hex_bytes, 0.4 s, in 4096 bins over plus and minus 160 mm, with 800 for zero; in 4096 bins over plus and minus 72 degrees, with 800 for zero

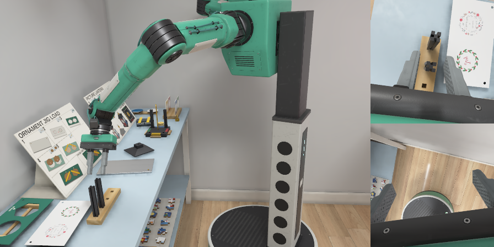R 456 171 1972, -15 93 33, 96 6 27, 110. L -321 476 924, -7 84 -54, -99 0 12, 35. Base. Camera 637, -2 33 94, 100 5 0

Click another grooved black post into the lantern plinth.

8027FB801800800800000719810968800800800B47800800800
